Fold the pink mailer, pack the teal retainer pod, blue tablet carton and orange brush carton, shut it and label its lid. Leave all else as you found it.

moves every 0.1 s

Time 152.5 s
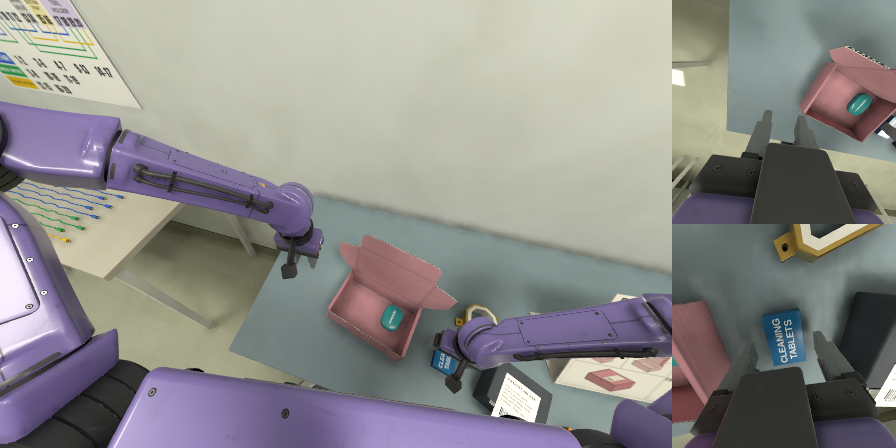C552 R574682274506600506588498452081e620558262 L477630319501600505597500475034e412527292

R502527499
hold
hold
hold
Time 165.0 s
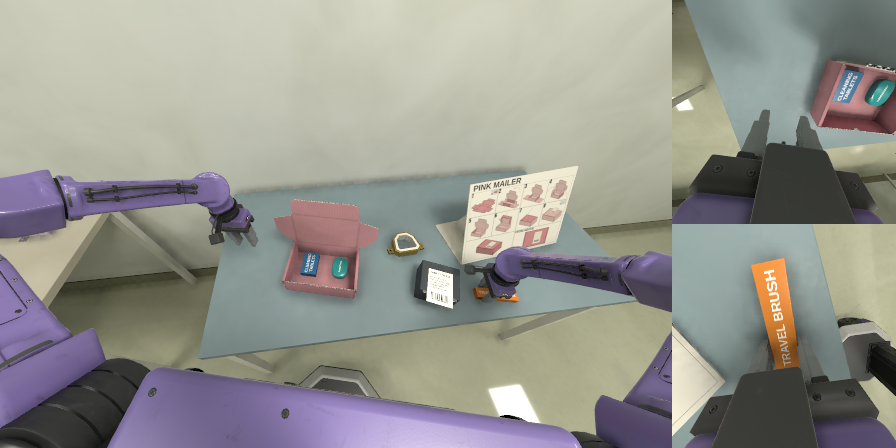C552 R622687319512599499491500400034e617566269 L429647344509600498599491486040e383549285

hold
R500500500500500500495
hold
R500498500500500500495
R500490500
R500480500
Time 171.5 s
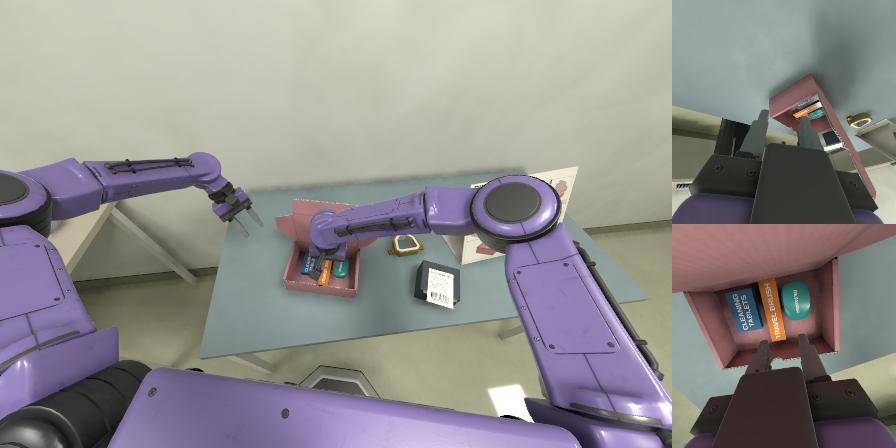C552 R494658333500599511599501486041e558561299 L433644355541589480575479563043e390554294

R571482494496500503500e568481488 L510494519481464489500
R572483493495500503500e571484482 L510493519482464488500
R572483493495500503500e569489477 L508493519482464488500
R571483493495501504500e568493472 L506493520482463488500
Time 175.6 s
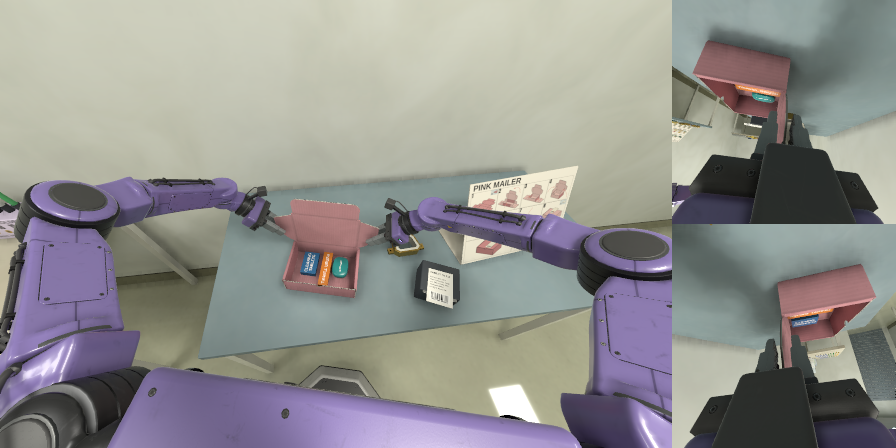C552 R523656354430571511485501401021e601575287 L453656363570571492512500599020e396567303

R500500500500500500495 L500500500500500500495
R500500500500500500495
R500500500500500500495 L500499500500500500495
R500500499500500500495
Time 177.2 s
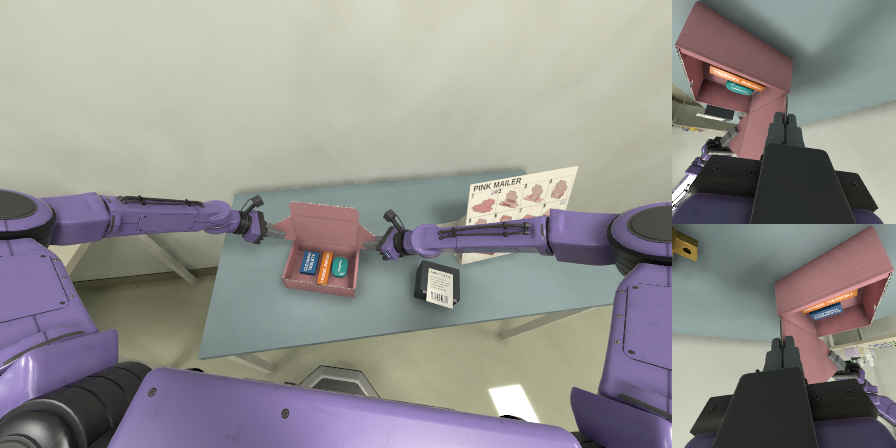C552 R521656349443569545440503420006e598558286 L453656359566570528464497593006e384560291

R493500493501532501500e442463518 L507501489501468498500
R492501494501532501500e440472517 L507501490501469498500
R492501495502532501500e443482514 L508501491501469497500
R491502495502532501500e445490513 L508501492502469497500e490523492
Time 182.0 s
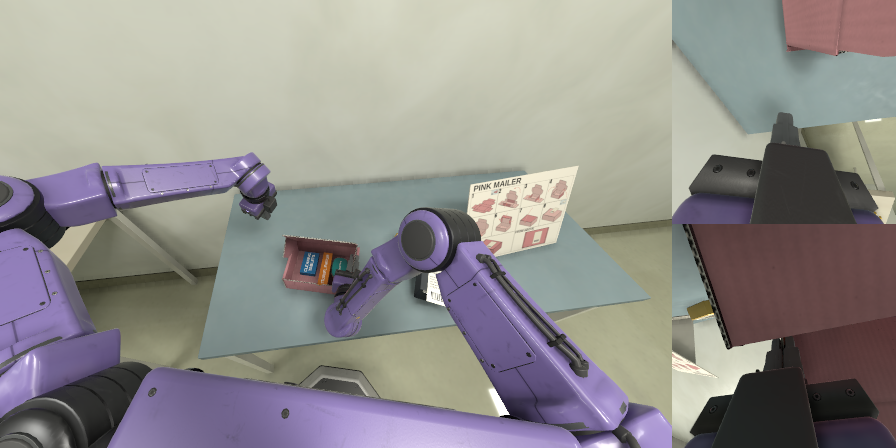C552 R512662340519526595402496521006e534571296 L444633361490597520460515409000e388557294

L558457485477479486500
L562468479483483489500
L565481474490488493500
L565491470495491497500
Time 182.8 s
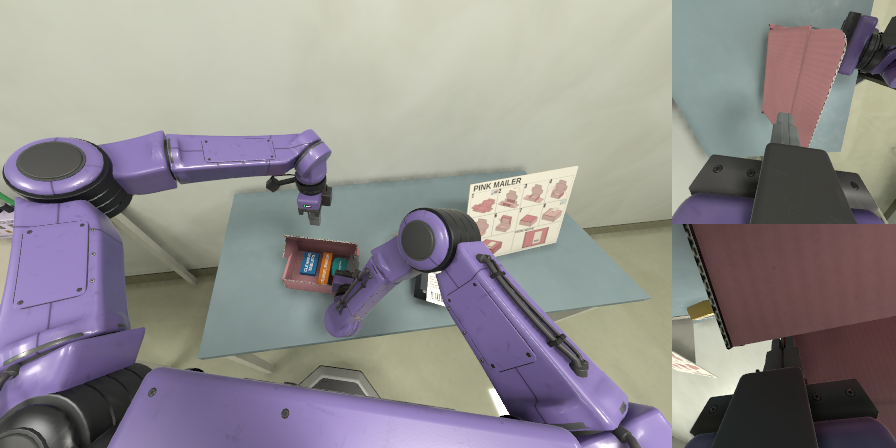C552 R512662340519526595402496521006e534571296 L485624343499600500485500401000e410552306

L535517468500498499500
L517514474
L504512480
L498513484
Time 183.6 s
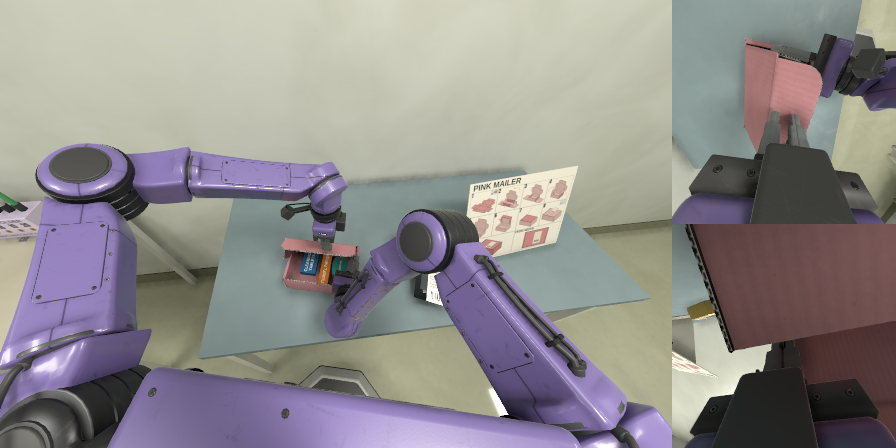C552 R511662340519526595402496521006e534572296 L491633333500600500487500401029e413556309

L500519509
L500518511499500500518
L501520512493500501500
L501523511487500502511
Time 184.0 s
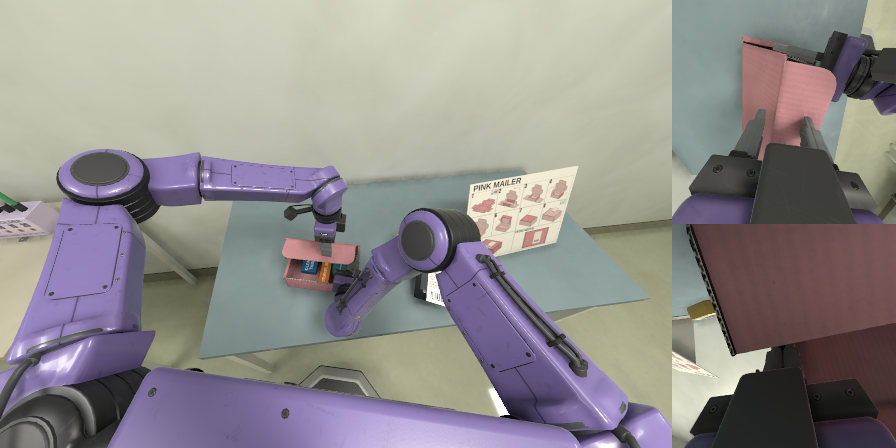C552 R512662341519526595402496521006e534571297 L491638336500600495486495401061e415559310

L501523510487500502500
L501521508492500501495
L500516506501500500500
L500512505507500499495
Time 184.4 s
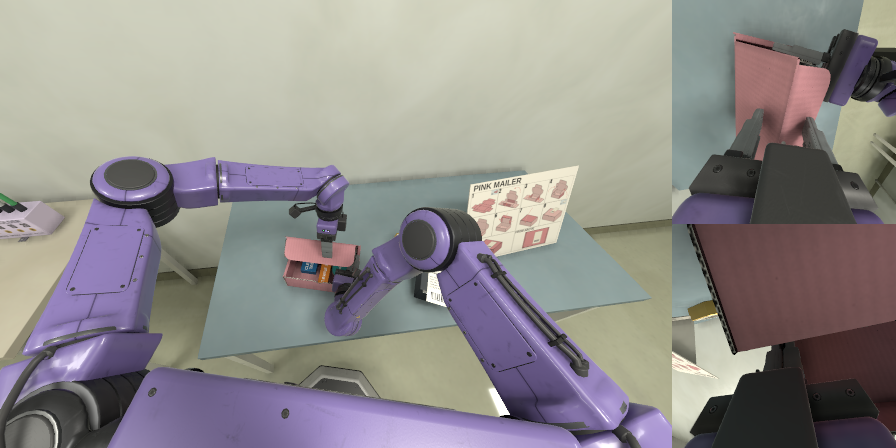C552 R512662340520527594402496522006e535571296 L491644338498599486486486402053e420563312

L500509504513499498500
L500507505517499498495
L501506506519500497500
L501504506518500497495
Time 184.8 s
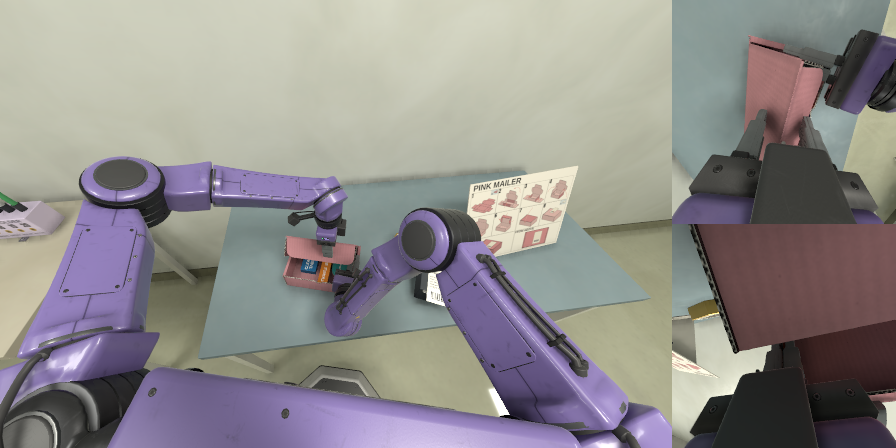C552 R512662341520526594402496522006e535571296 L492646340501600503486503401044e417563312

L501503505515500498500
L500502504512500499495
L500502504
L500502503504500499495
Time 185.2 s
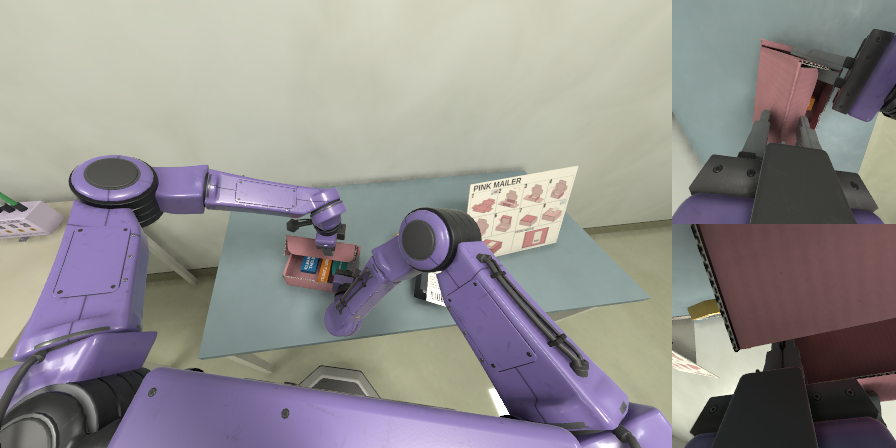C552 R512662341520527594402496522006e535571297 L492647341502599515486516402035e415562311

hold
L500501501501500500495
L500501501500500500500
hold
hold
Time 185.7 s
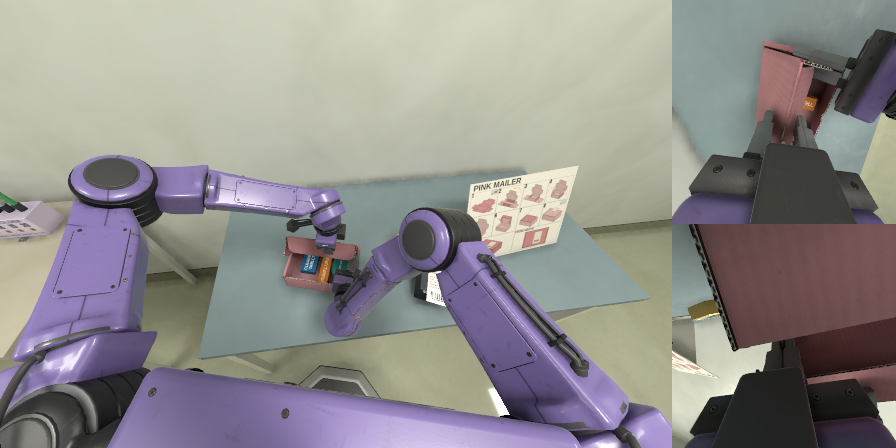C552 R512662340520527594402496522006e535571296 L492647341502599516486516402031e415561311

hold
R499499500501500500512
hold
hold
hold
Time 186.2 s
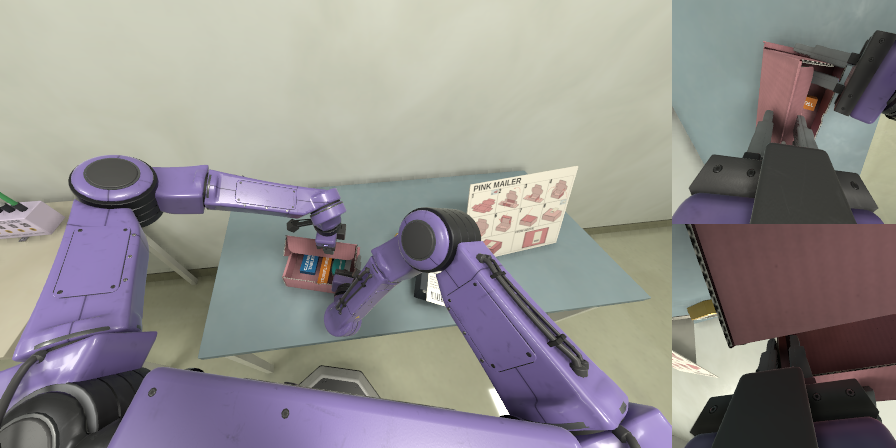C552 R512662341520526595402495522018e534571296 L492647341503599516486516402031e415562311

R498497488e500500500
R494492468e500499500
R496487452499499499500e503497501
R506484449498499499500e510494503
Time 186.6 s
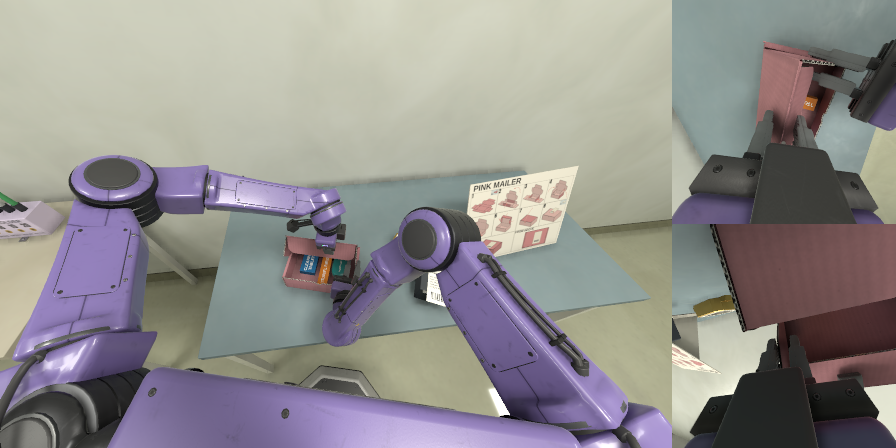C552 R510660333519526595402496521018e535571296 L492647341503599516486516402031e415562311

R524484461496498499500e530493508 L499504499504500500500
R544487481494498499500e552489511 L497508496510501499500
R559490497493497499504 L496514492517502498500
R567491506492497499500 L496518488521502497500
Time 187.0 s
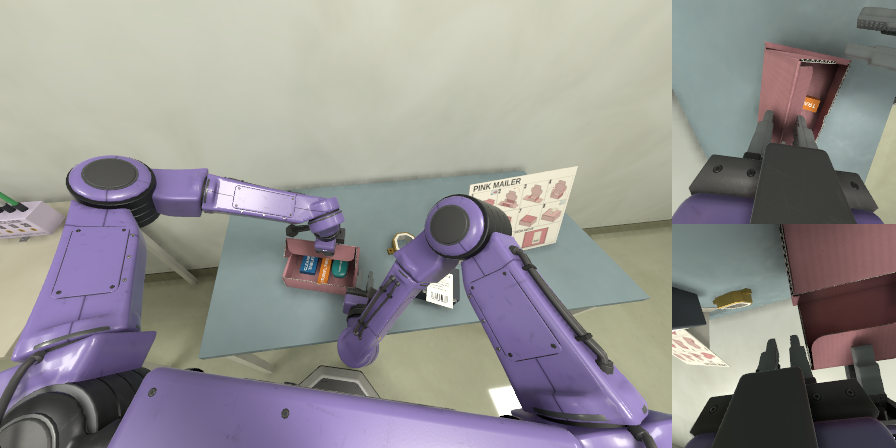C552 R521656324517532593402498519022e548568300 L492648340504597525485525404031e414562311

R562494501492496493503 L496520486523501497500e493513500
R549499489492494482500 L497522485523501496500e493527502
R537504477493493471500 L497523486523500496500e489547501
R530507472493492465500 L498522488523500496500
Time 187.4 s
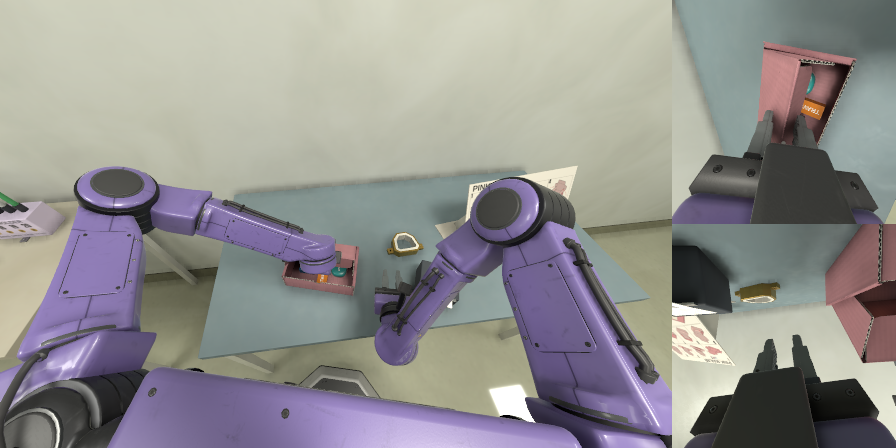C552 R539655322517537591402514512025e558561300 L490655335508587549486549414031e411569311

R528508470494492463500e463507499 L498521490522500496500e490559496
R529507469494492462500e472514500 L498519492520500497500e493554493
R529507469494491462503e481521502 L499518493518500497500e494550491
R529507468494491463500e487526502 L499517494517500497500e498542491
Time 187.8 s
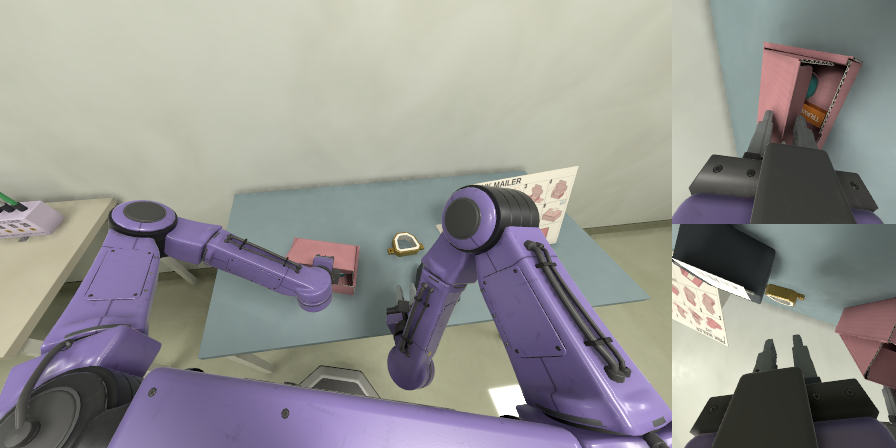C552 R549657311523535591416554500028e549564299 L490661332511573568488568428031e409586309

R528507469494491463500e488529501 L499514494509500498500e495534490
R528507468494492463500e486532500 L499510493497500500500e488528487
R528507468494492463500e480534497 L498505492484500503503e482522485
R528507468494492463500e476536494 L498503491476500504500e483517486
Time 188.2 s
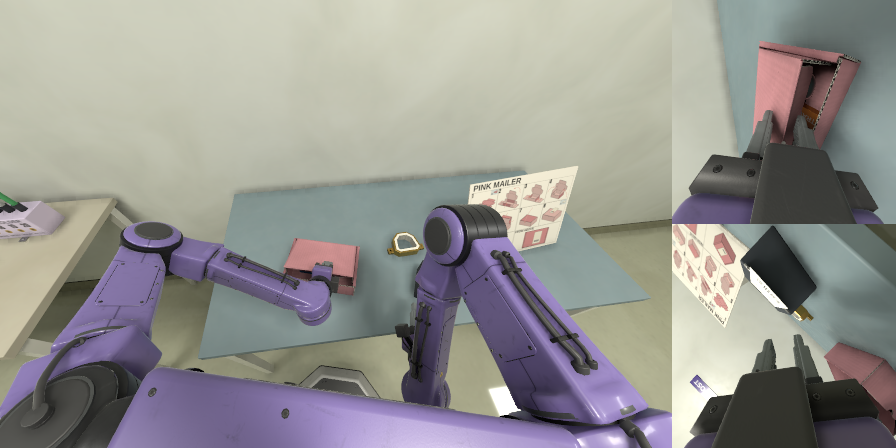C552 R558659301528531591446583488028e544574299 L490664330511571569489570430035e406596305

R527507469494492463500e473538491 L498502491473500505508e488508492
R527507469494492463500e481541491 L498502491473500504500
R522506474494493469503e491536492 L498503491473500504510
R515504483496496480500 L498504490474500504500
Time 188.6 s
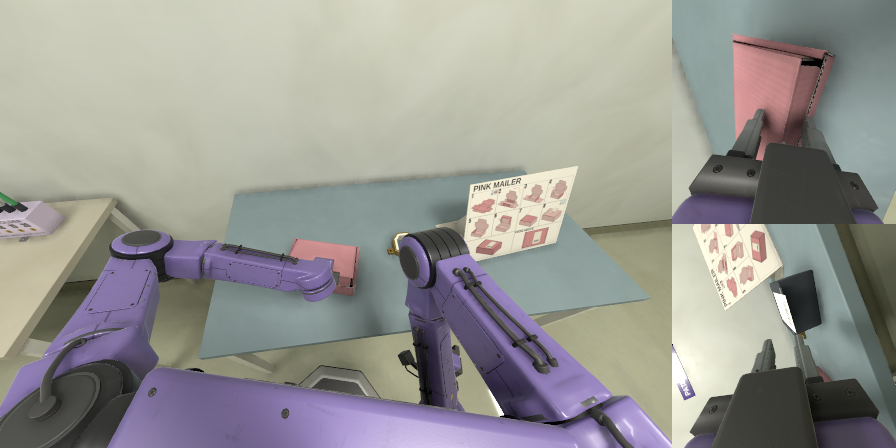C552 R566662291530525592485596479031e537587296 L489665327507589545486546412054e404597304

L499506490475500504507
L499508491476500504500
L499510492478500503504
L499511494481500503500
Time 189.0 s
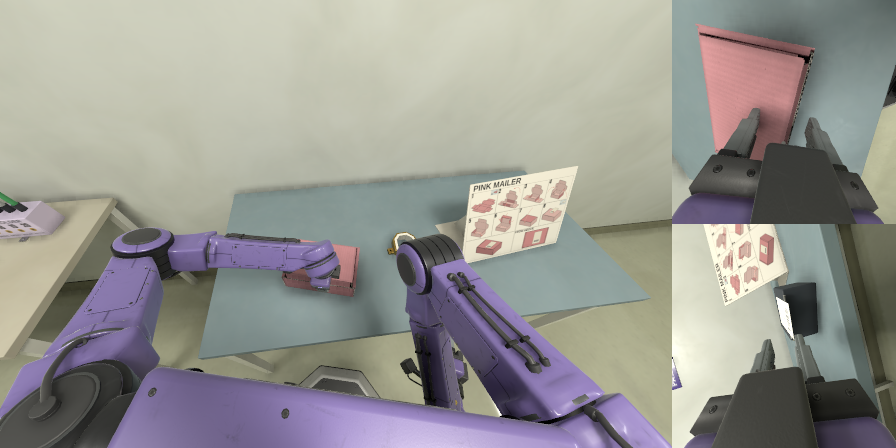C552 R568662289531524592493597477031e537589296 L489667324503598519484520403066e405597305

L500511497485500502500
L500511498489500502500
L500510499493500501500
L500508500
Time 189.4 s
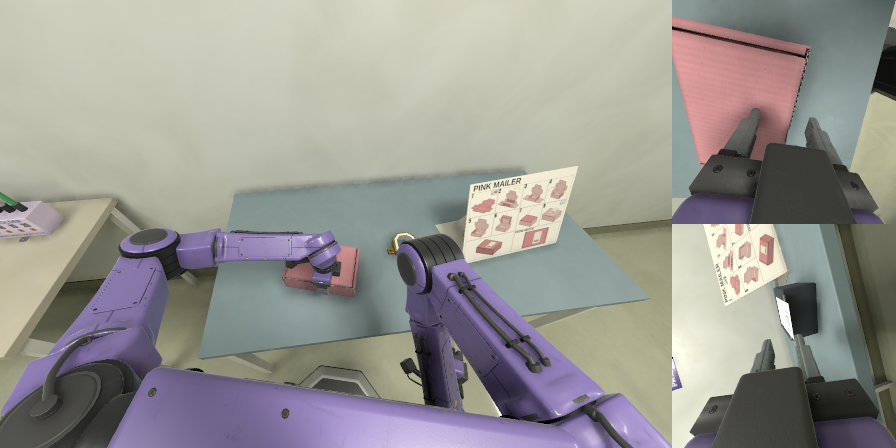C552 R568662289531524592493597477031e537589296 L489670323501600505484505401066e407598305

L499495502498500500500
L497474505
L492461515498500500496
L484460529498500501500
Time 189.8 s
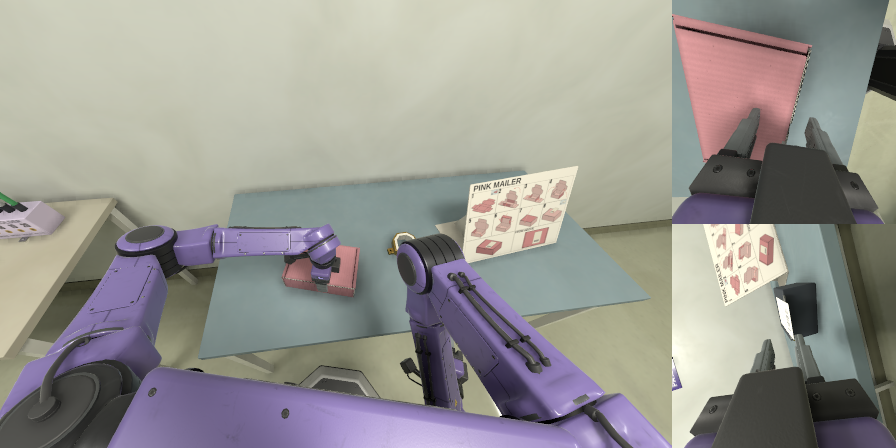C552 R568662289531524592492597477031e537589296 L488665324501600503484503401064e406596305

L477470541496500501495
L472477550496500501495
L470482553495500501495
L470483554495500501495
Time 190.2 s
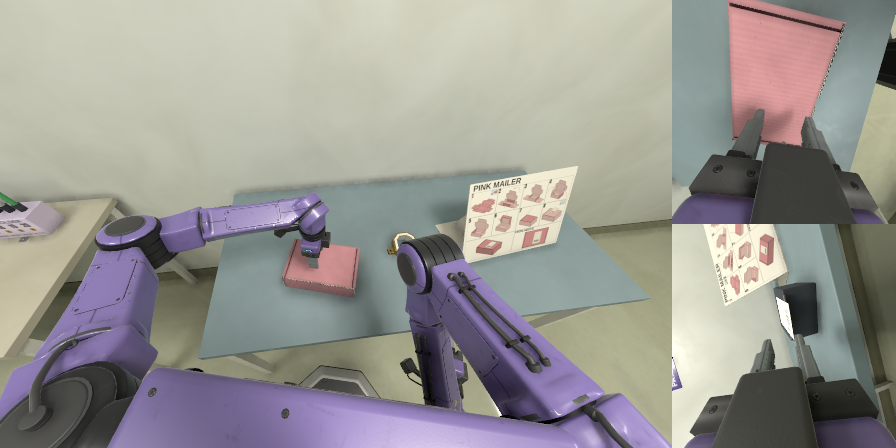C552 R568662289531524592493597477031e537589296 L480656339500600498484498401054e404589306

L475487544496500501495
L484491528498500500495
L493496512499500500495
L498499503500500500495
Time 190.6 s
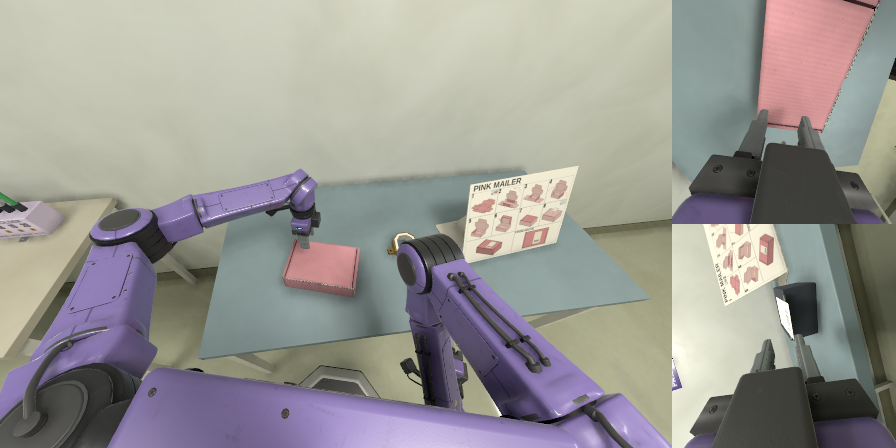C552 R568662289531524592493597477031e537589296 L473653350500600494484494401044e404586307

L500500500500500500495
L501500500501500500495
L501500500500500500495
L500500500500500500495
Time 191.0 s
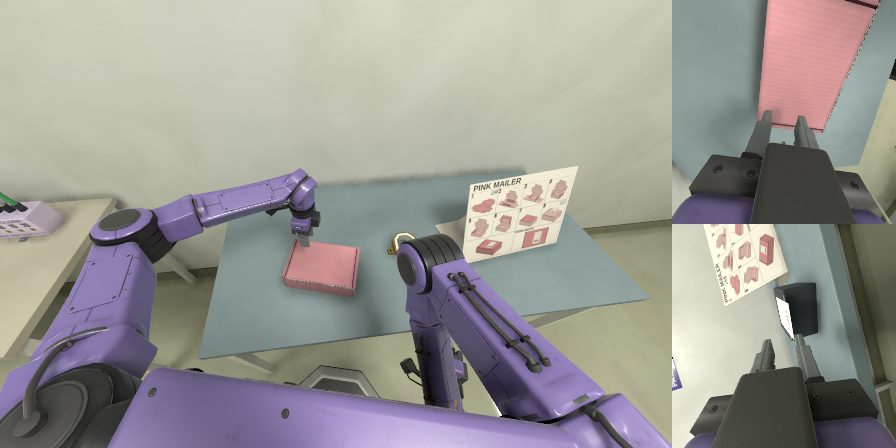C552 R568662289531524592493597477031e537589296 L473653350500600495484495401034e404586307

L500500500500500500495
L500500500500500500495
L500500500500500500495
L500500500500500500495
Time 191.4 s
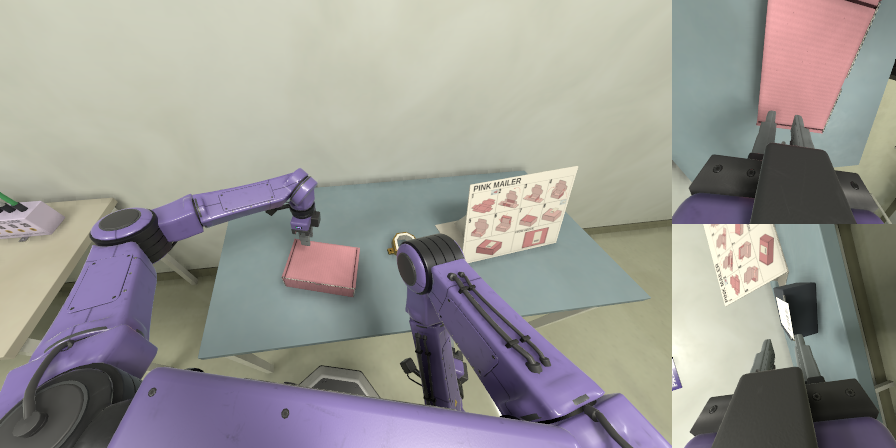C552 R568662289531524592493597477031e537589296 L473653350500600495484495401024e405586307

L500500500500500500495
L500500500500500500495
L500500499500500500495
L500500499500500500495
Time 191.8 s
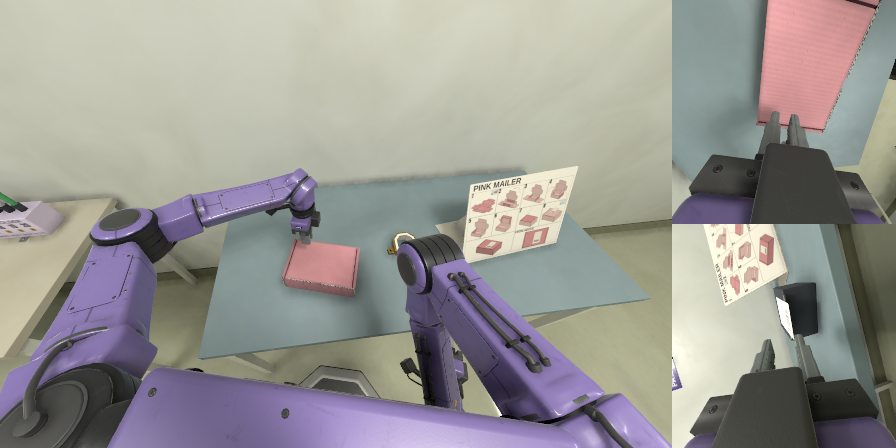C552 R568662289531524592493597477031e537589296 L473653350500600495484495401014e405586307

L500500499500500500496
L500500500500500500497
L500500500500500500497
hold
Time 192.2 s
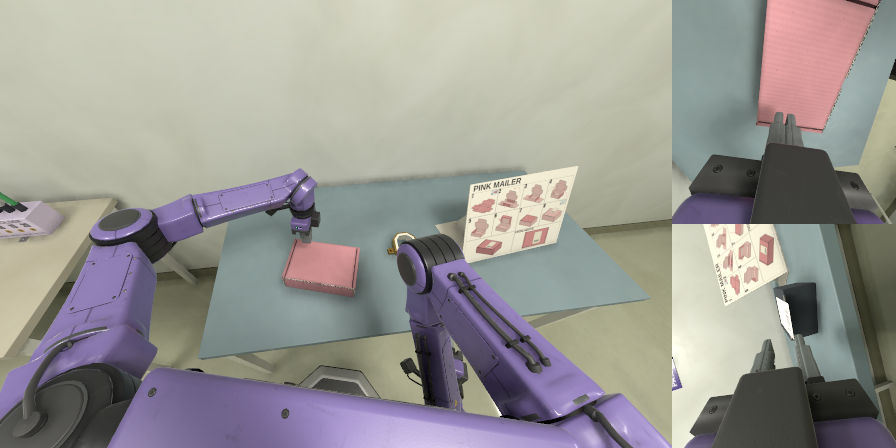C552 R568662289531524592493597477031e537589296 L473653350500600495484495401004e404586307

R500501501 L500500500500500500497
R504508510501500500500
R508517522503500499500
R513522533
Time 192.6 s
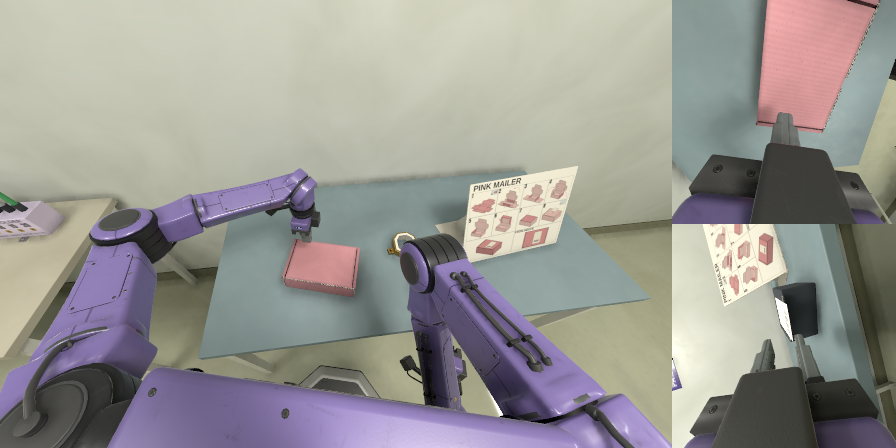C552 R569664292531523592493597478031e540590297 L473653350500600495484495401000e405586307

R515522539503500499495
R515515538
R512507534
R508502525
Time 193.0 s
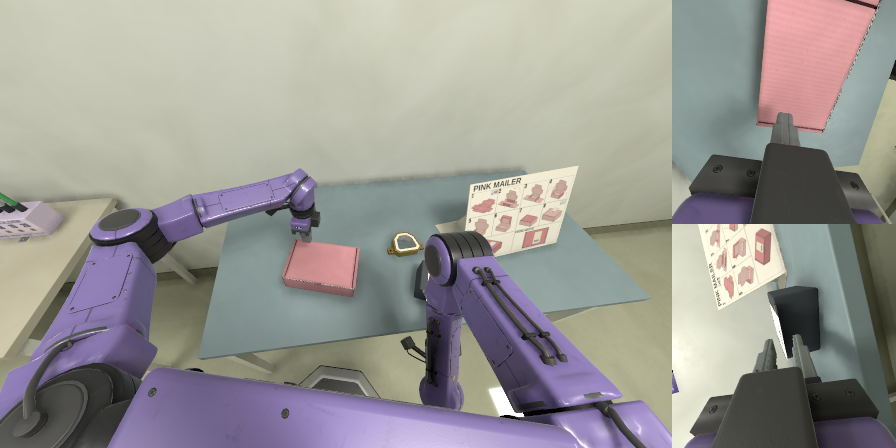C552 R573670304532520593494598481026e552589299 L473653350500600495484495401000e404586307

R505500516
R502500508
R501500503499499500497
hold
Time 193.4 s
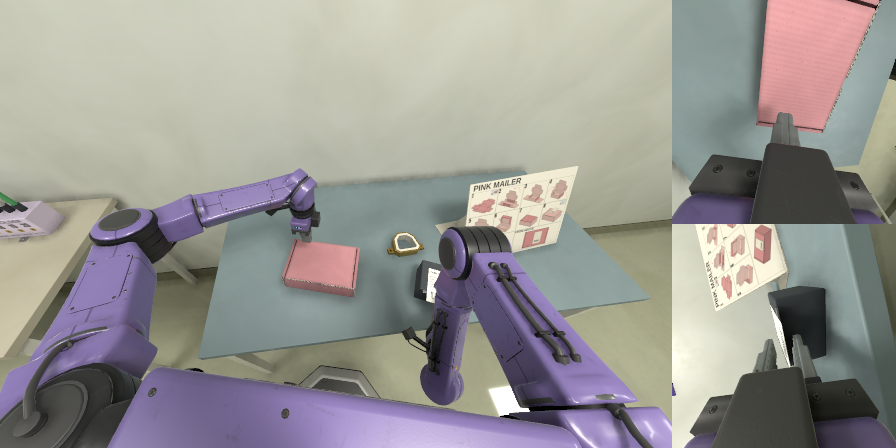C552 R575670308531521593494598480026e556586300 L473653350500600495484495401000e404586307

hold
R500500500500500500500
R500500500500500500495
hold
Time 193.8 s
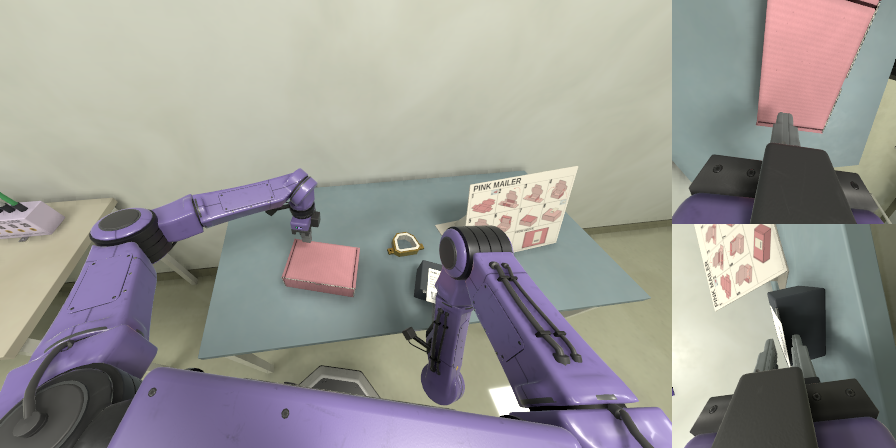C552 R575670308531521593494598480021e556586300 L473653350500600495484495401000e404586307

R500500500500500500495
hold
R500499500500500500495
hold
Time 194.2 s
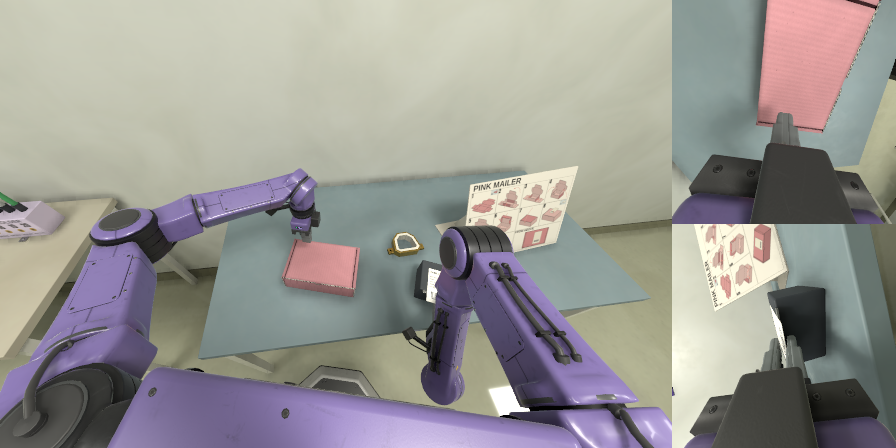C552 R575670308531521593494598480011e556586300 L473653350500600495484495401000e404586307

R500500500500500500497
hold
R500500500500500500497
hold
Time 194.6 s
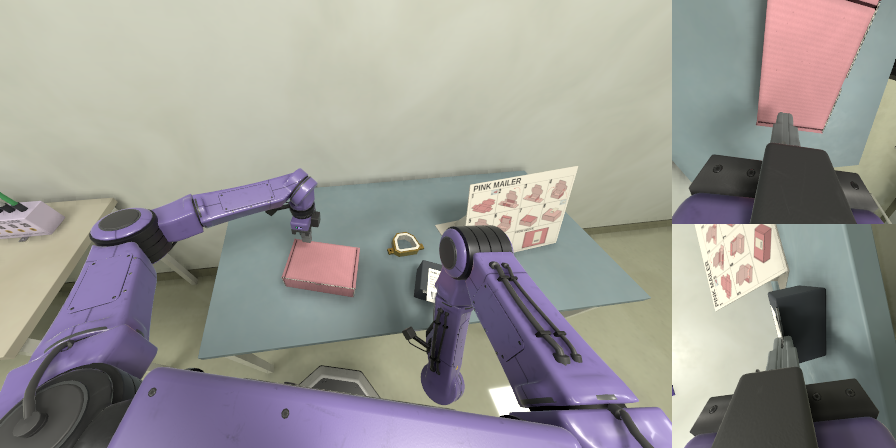C552 R575670308531520593494598481001e556586300 L473653350500600495484495401000e405586307

hold
hold
R497482489
R492462478499500501497
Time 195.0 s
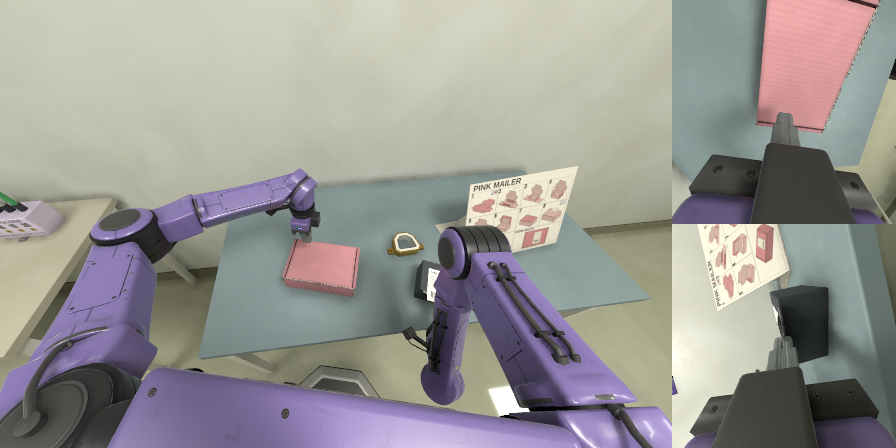C552 R575669308531520593494598481000e555586300 L473653350500600495484495401000e405586307

R483445470
R473442472500499500500
R458456489
R446474508500497499500
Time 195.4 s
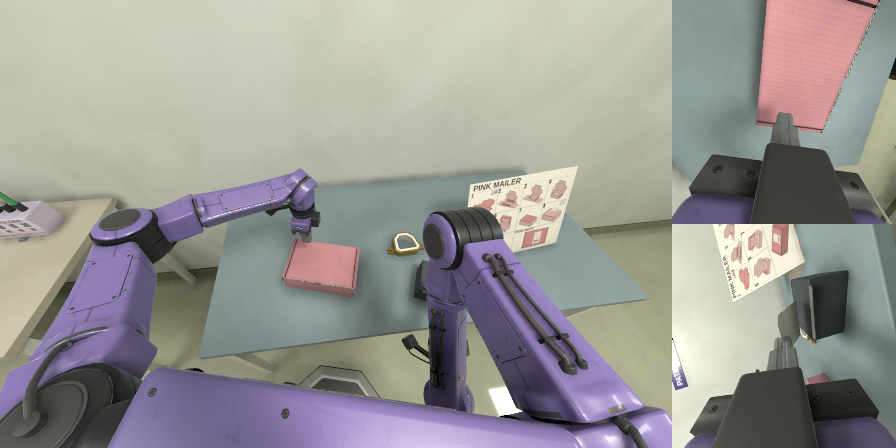C552 R567652300530521593493598480000e545573300 L473653351500600495484495401000e405586308

R437489523501497499500
R433496530501496500500
R430498531501496500500e500490499
R429499532500496500500
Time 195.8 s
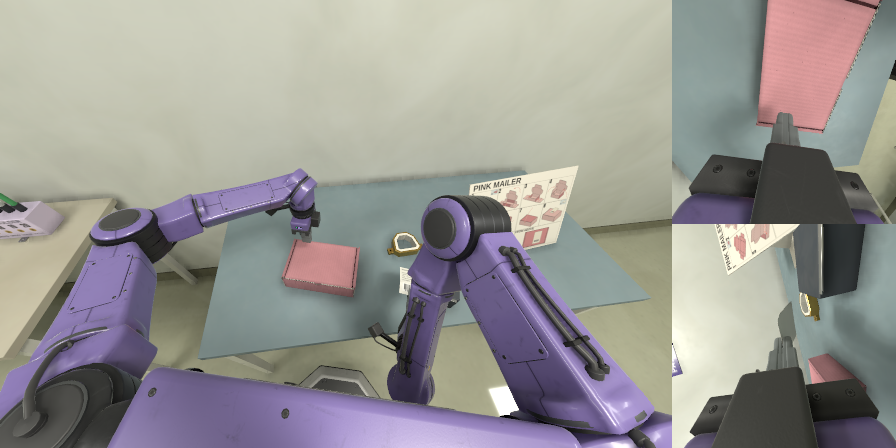C552 R546649308527521594494598480000e542566298 L473653350499600494484494401000e404586307

R429500532500496500500
R431500533500496500500
R431500532500495500500
R430500532500495500500
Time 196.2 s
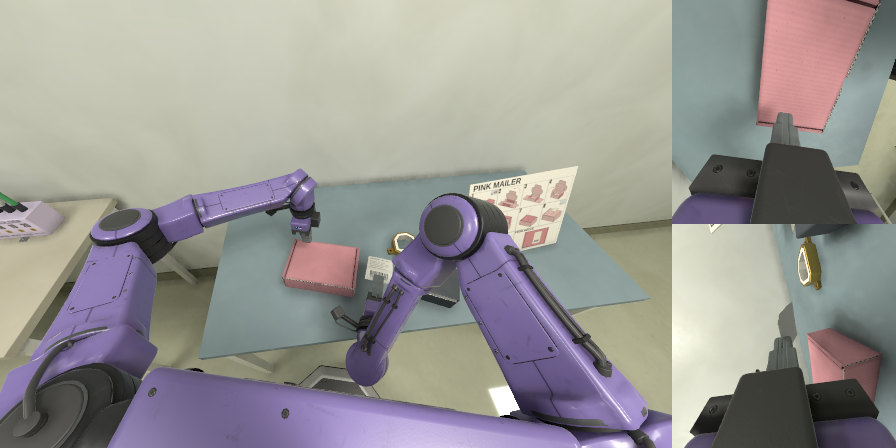C552 R524649318524521595495598480000e542567298 L473653350499600494484494401000e404586307

R429500532500495500500e494518500
R429501532500496501500e498529502
R429500532500496501500e502537501
R434500530500496500500e504541500
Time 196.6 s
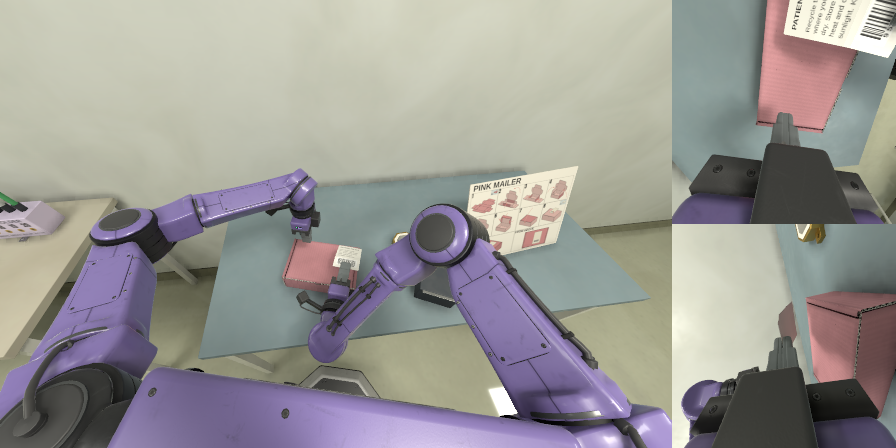C552 R501650329520521596496598480000e540575298 L473653350500600495484495401000e405586307

R454500522e503533499
R475499512
hold
hold
